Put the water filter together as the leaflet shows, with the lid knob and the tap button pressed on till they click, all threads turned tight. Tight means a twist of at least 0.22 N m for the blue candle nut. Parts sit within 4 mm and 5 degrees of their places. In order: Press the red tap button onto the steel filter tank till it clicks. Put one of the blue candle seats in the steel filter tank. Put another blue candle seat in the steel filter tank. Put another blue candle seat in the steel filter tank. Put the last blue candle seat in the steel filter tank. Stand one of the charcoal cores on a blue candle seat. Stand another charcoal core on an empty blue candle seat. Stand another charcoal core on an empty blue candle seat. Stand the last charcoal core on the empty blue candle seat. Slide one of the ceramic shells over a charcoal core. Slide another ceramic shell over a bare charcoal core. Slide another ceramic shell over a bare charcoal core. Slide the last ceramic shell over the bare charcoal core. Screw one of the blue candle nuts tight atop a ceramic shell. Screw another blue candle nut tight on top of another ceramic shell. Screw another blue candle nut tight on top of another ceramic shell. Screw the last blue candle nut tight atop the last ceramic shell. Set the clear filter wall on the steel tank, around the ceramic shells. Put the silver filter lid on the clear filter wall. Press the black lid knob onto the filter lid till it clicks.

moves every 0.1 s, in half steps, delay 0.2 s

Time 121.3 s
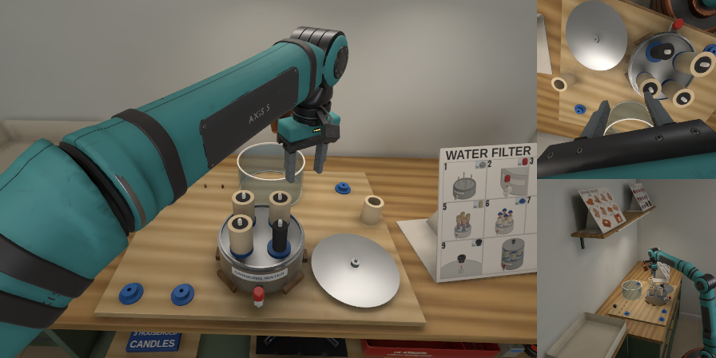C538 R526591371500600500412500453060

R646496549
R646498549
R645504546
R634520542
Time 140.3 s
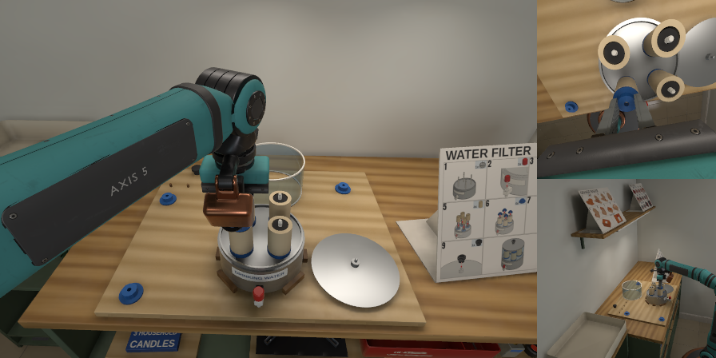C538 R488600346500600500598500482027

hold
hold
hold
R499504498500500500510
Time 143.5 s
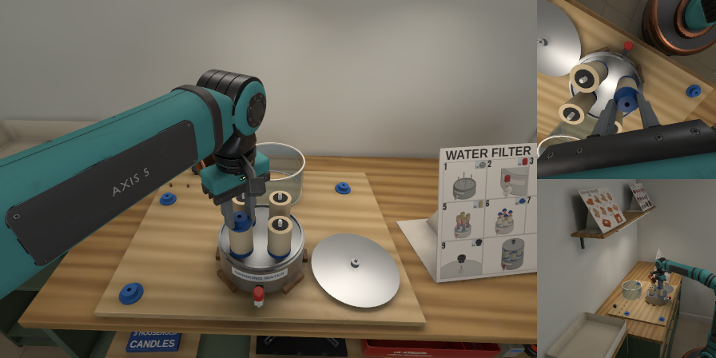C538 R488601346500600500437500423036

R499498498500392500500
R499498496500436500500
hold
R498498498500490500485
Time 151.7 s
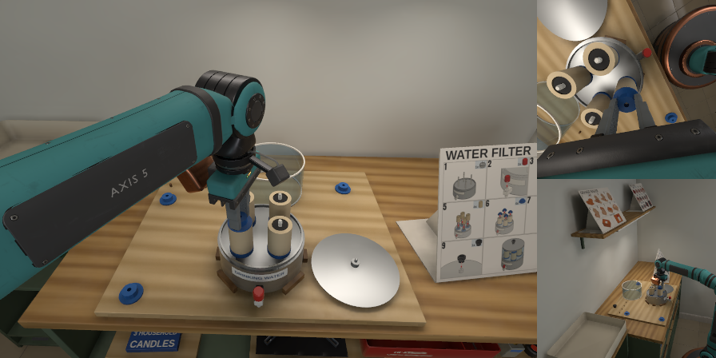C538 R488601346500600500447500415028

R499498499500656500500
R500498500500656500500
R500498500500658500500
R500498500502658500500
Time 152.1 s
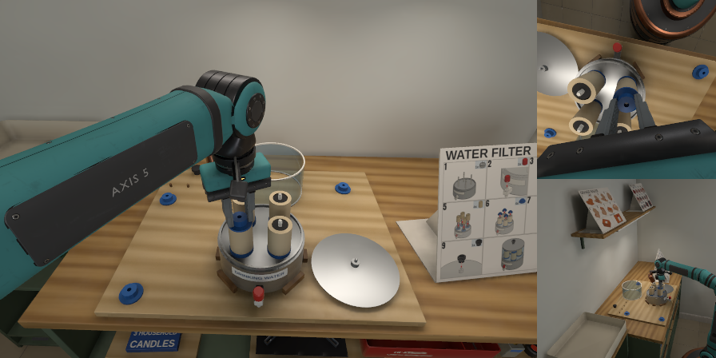C538 R488601346500600499402500482028

R500498500502658500500
R500498500502656500500
R500498500502656499500
R500498500502656499500
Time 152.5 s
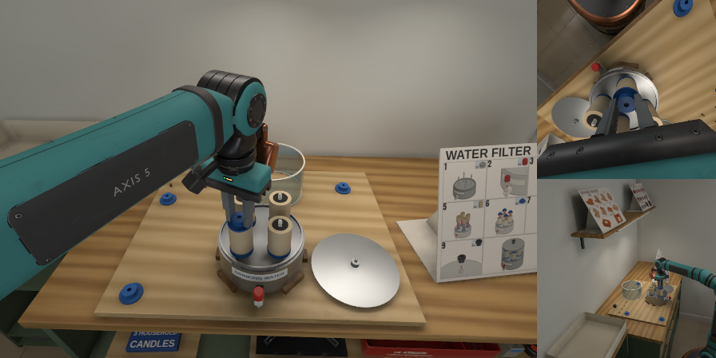C538 R488601346499600499421500561028

R500498500501656498500
R501498498501658498500
R501498498501658498500
R500498498500658498500
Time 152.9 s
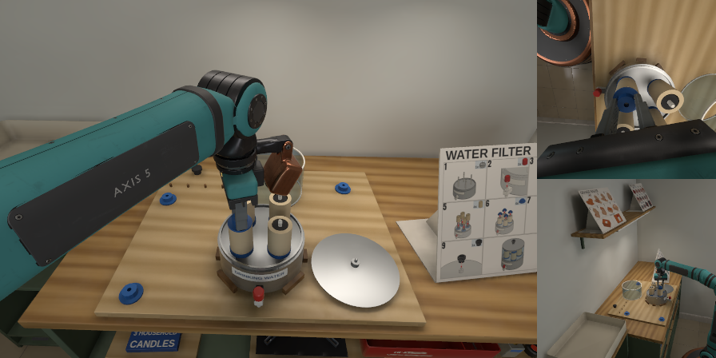C538 R488602346499600500492500600028

R500498498500656498500
R501498497499656498500
R501498497499656498500
R501498499500656500500
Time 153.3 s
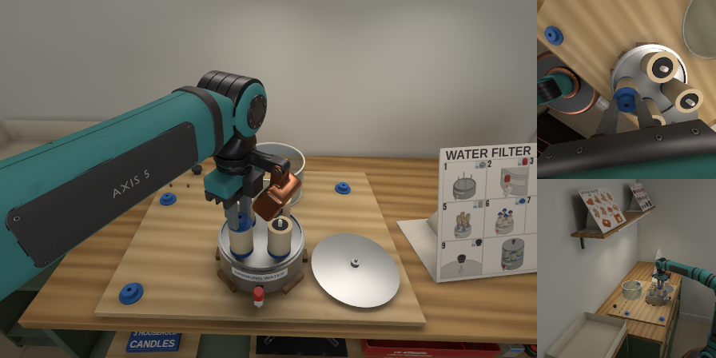C538 R488602346499600500570500572028

R501498498500656500500
R501498498500648500500
R500498498500608500500
R500498498500564500500
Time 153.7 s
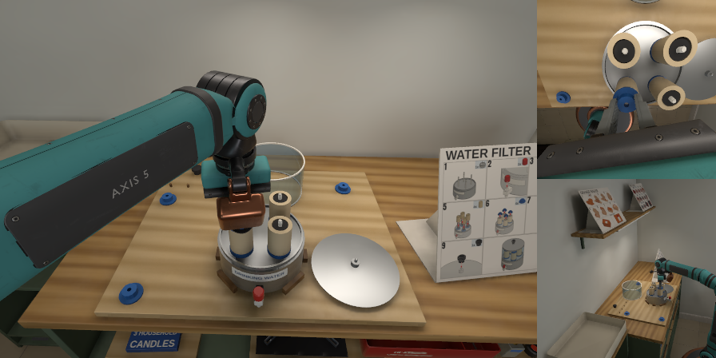C538 R488602346500600500600500497028

hold
hold
hold
hold
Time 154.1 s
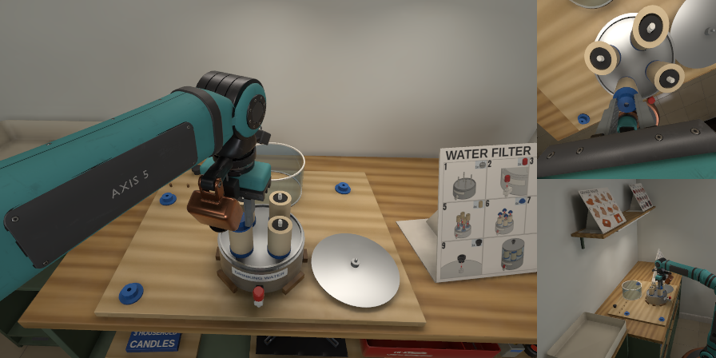C538 R488602346500600500595500470028

R499498498500500500510
R499498498500500500508
hold
hold
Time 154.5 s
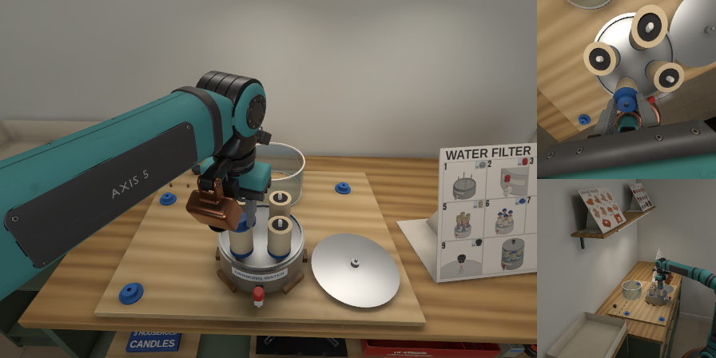C538 R488602346500600500595500469036

R499498496500492500500
R499498496500452500500
R499498498500408500500
R498496499500372500500
R498496498500354500500
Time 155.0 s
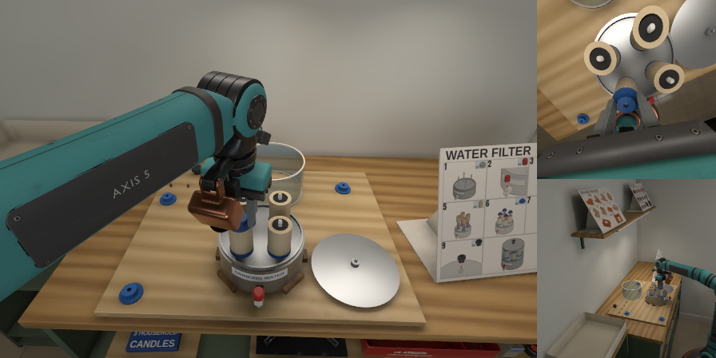C538 R488602346500600500598500481036

R498496498500348500500
R499498498500346500500
R499498497500346500500
R498498496501346498500
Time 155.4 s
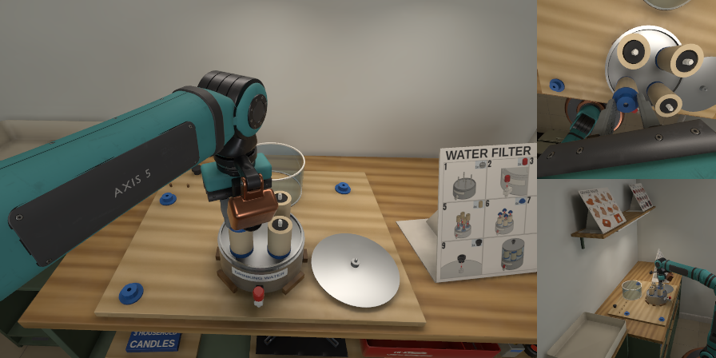C538 R488602346499600500584501554036

R497498497502346499500
R498498496502344499500
R498498499500344500500
R498498498500344500500
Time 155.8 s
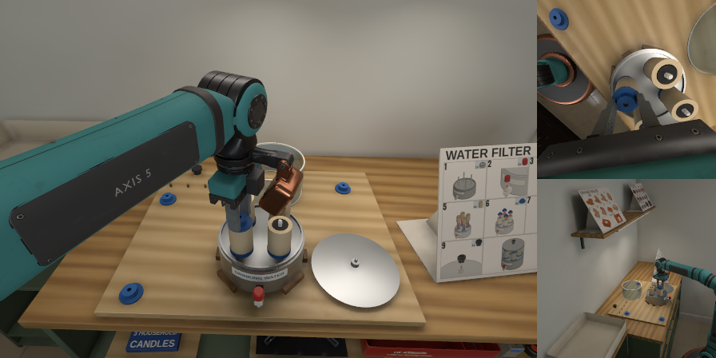C538 R488602346500600500516500599036

R498496498500346500500
R499496497500346500500
R499496497500346500500
R500498497500346500500
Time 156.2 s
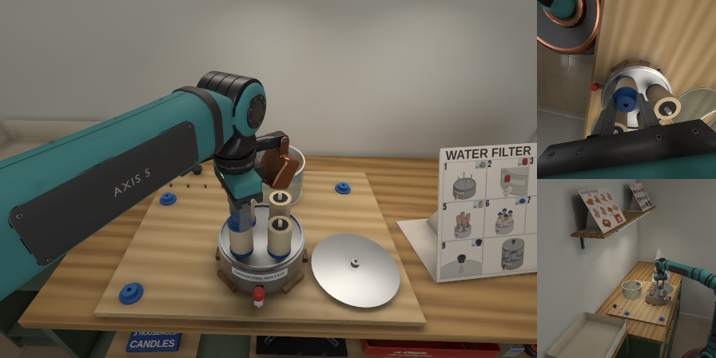C538 R488602346500600499437500578036

R499498498501346502500
R499498496501346502500
R499498496500344500500
R498498498500344500500
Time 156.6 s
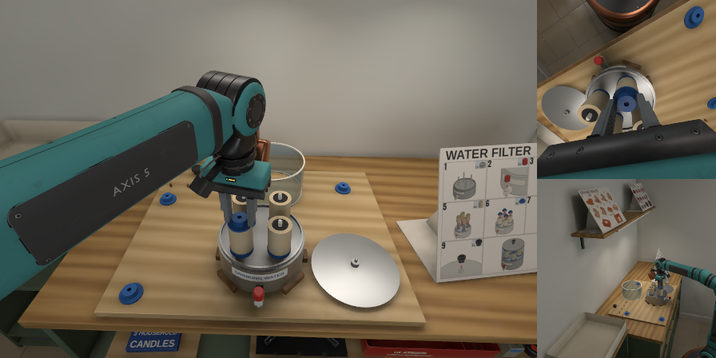C538 R488602346500600500400500506036

R499496498500344500500
R498496499500346500500
R500496497500346500500
R499498498500354500500
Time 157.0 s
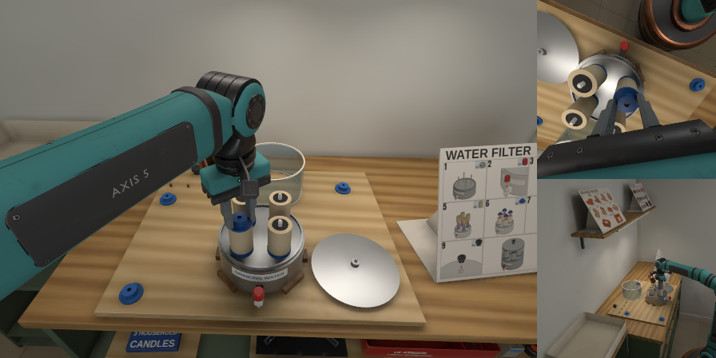C538 R488602346500600500429500430036

R498498496500392500500
R499498498500436500500
hold
R498498498500490500485
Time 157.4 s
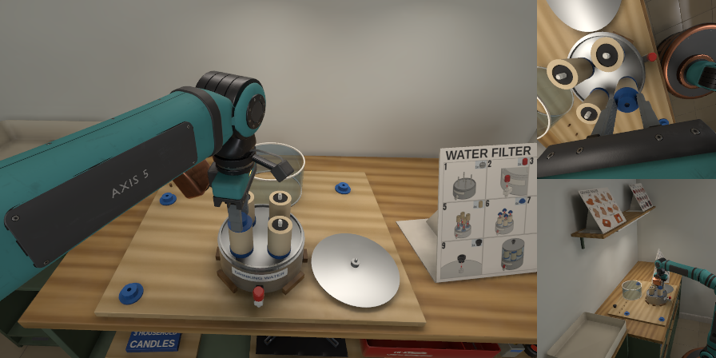C538 R488602346500600500493500400036

hold
R498498498500500500500
hold
R498498498500508500500
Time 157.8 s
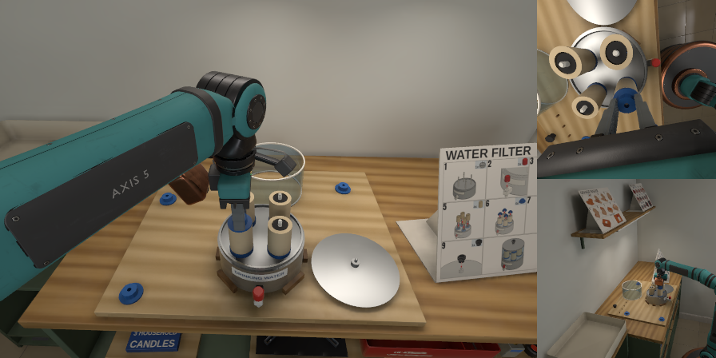C538 R488602346500600500501500400028

R498498498500544500490
R498498498500584500500
R498498498500618500500
R498498498500634500500
R497498499500640500500
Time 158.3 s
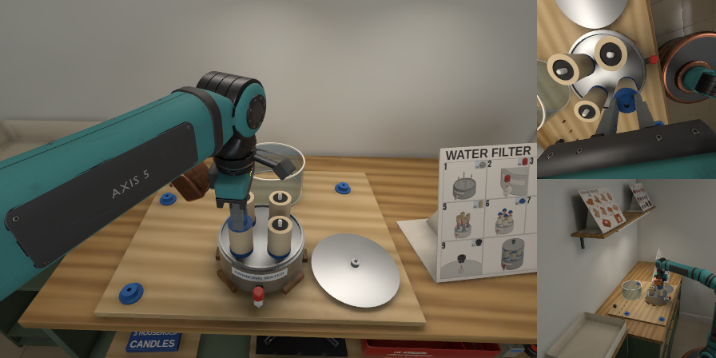C538 R488602346500600500483500401028

R497498499500642500500
R497498500500642500500
R499498502500644500500
R500498500500644500500
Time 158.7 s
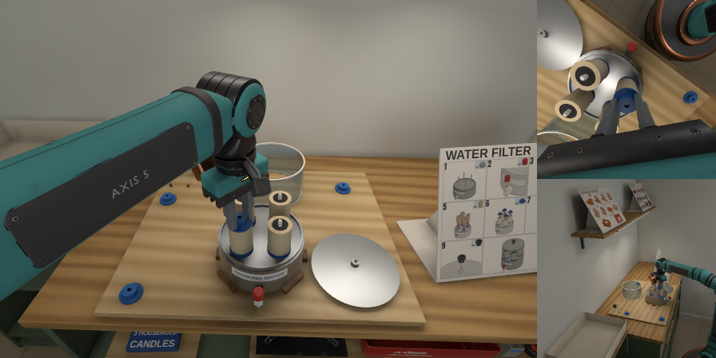C538 R488602345500600500416500445028

R500498500502644501500
R500498500502644500500
R500498500502644500500
R500498500501644498500
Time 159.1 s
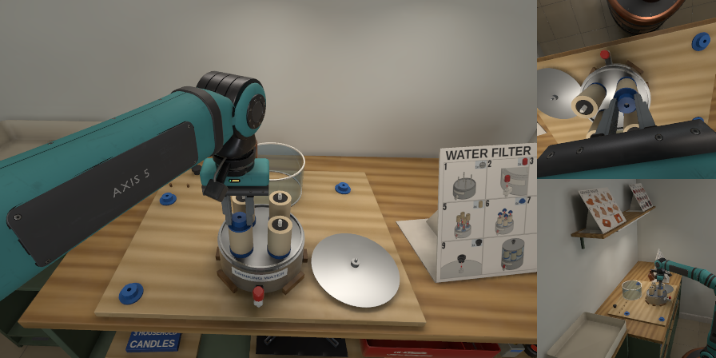C538 R488602345500600499402500519028

R500498500501644497500
R501498502500644497500
R503498500501644498500
R503498499501644498500
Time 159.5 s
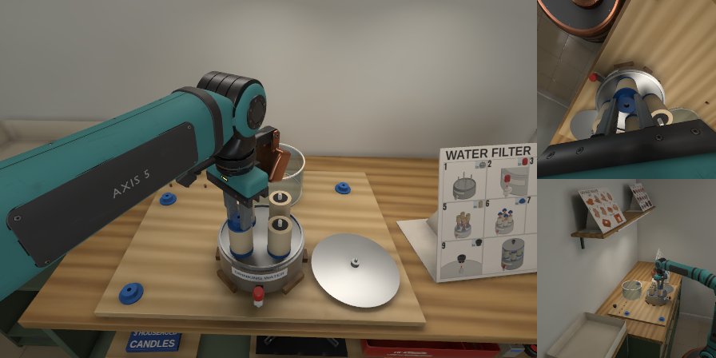C538 R487602345499600500443500582028

R501498498500642500500
R500498498500644500500
R500498498500638500500
R500498498500604500500
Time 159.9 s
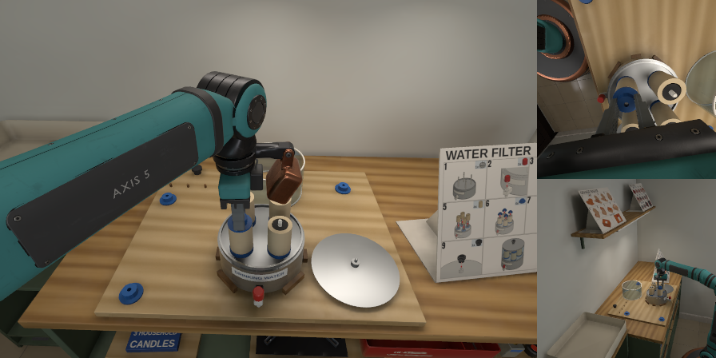C538 R488602346500600500515500599027

R497498499500564500490
R497498499500532500490
R500498500500514500490
hold
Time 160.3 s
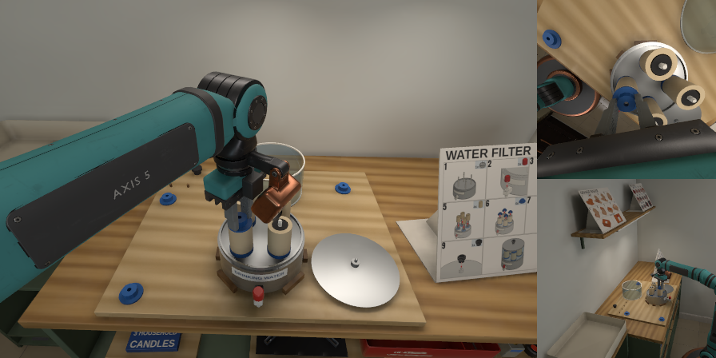C538 R488602346499600500561500579029

hold
hold
hold
R499498498500502500513
hold
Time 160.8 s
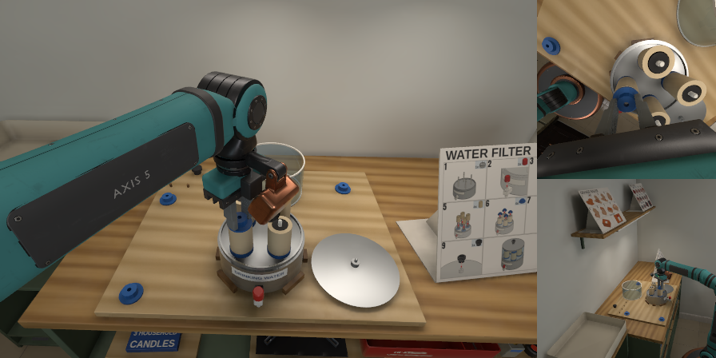C538 R488602346499600500564500577029

hold
hold
R497480497
R499448498
